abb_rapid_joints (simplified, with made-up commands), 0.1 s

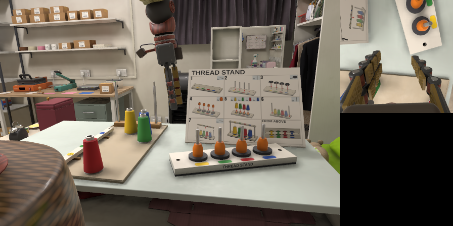R joints 20 14 34 86 -9 42 73, 580 -227 985, 2 -12 -99, -100 -7 -1, 58. Torso joints 260. Base. Camera -169 -351 1142, 95 18 -25, 17 -98 -3
MoveAbsJ [19.6,14.3,34.3,86.0,-9.3,42.3,73.0], v10, fine, tool0;
g_MoveTo 57.8;
Set_torso [259.5];
Set_base [0.0,0.0,0.0];

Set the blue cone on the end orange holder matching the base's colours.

MoveAbsJ [15.8,18.1,32.5,81.5,-6.2,46.1,82.9], v400, fine, tool0;
